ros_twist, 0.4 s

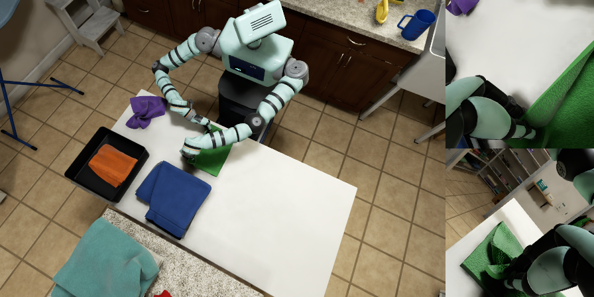R 433 -61 830, 6 41 -91, 0 91 41, 0, tips 12 33 105, 18 41 105, 3 40 104. L 613 -65 829, 7 34 -94, 0 94 34, 0, tips 13 -34 106, 18 -45 106, 4 -43 106. Base. Camera 926 254 2014, -34 -16 -93, -45 89 1

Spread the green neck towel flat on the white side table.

right_twist: {linear: {x: -0.001, y: -0.005, z: -0.002}, angular: {x: 0.01, y: 0.02, z: 0.01}}
right_gripper: {position: 0.000}
right_thumb: {thumb_x: 0.000, thumb_y: 0.000, thumb_z: 0.000}
right_index: {index_x: 0.000, index_y: 0.000, index_z: 0.000}
right_middle: {middle_x: 0.000, middle_y: 0.000, middle_z: 0.000}
left_twist: {linear: {x: 0.000, y: -0.002, z: 0.000}, angular: {x: 0.01, y: 0.00, z: 0.00}}
left_gripper: {position: 0.000}
left_thumb: {thumb_x: 0.000, thumb_y: 0.000, thumb_z: 0.000}
left_index: {index_x: 0.000, index_y: 0.000, index_z: 0.000}
left_middle: {middle_x: 0.000, middle_y: 0.000, middle_z: 0.000}
cmd_vel: {linear: {x: 0.000, y: 0.000}, angular: {z: 0.000}}
